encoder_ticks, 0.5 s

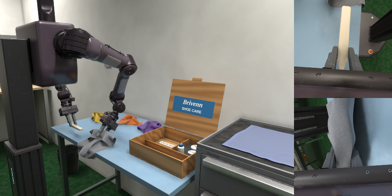R joints 73 -2 -132 65 -62 43 -113, 282 -30 42, -71 0 -71, 71 0 -71, 26. L joints 57 82 -114 119 -27 -1 21, 245 226 68, 0 -50 -87, -100 0 0, 23. Torso joints 860. Base. Camera -363 -1035 523, 71 68 -21, 69 -72 0
2882,2028,544,2788,1347,2538,764,26,2695,2976,755,3401,1744,2041,2292,23,860,0,0,2048

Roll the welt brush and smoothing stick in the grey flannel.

2871,2027,561,2762,1314,2534,735,16,2693,2976,754,3404,1747,2038,2292,1,859,0,0,2048
